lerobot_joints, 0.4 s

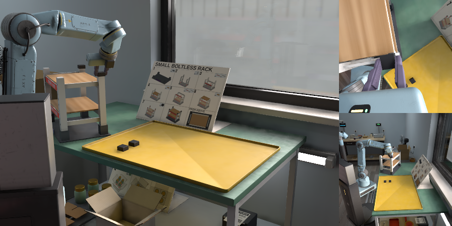R joints 50 0 -9 101 -118 -88 -60, 350 -275 267, 55 18 -82, 31 -95 0, 29. Torso joints 413. Base. Camera -1157 -288 492, 95 -16 -26, -17 -99 0
{"j1.pos": 50.5, "j2.pos": -0.4, "j3.pos": -8.7, "j4.pos": 101.0, "j5.pos": -118.3, "j6.pos": -88.1, "j7.pos": -60.2, "grip.pos": 40, "t1.pos": 413.4, "forward.pos": 0.0, "left.pos": 0.0, "turn_left.pos": 0.0}

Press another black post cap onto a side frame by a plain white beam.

{"j1.pos": 50.2, "j2.pos": -0.1, "j3.pos": -8.6, "j4.pos": 102.8, "j5.pos": -118.9, "j6.pos": -85.7, "j7.pos": -62.0, "grip.pos": 28, "t1.pos": 413.2, "forward.pos": 0.0, "left.pos": 0.0, "turn_left.pos": 0.0}
